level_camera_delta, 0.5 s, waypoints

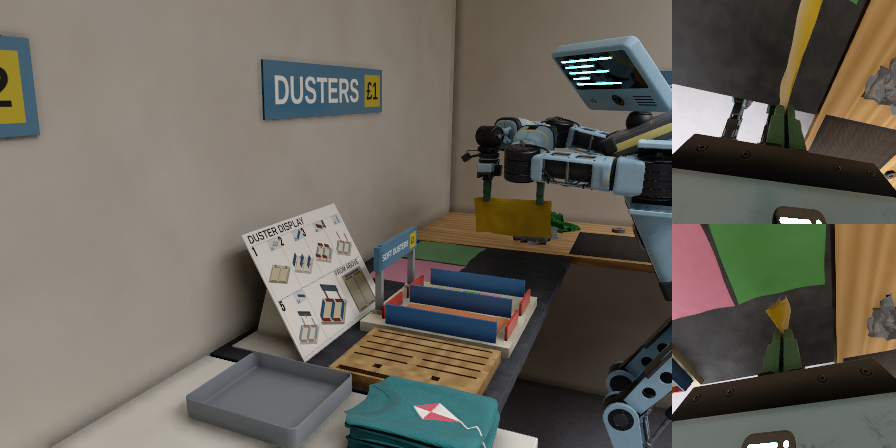R 512 340 1948, 0 100 0, 47 0 88, 2. L 665 338 1869, 1 100 0, 46 0 89, 2. Base. Camera 551, 0 21 98, 100 1 0

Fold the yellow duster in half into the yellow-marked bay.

R501500499500500500498 L501500500500500500498 B500500500
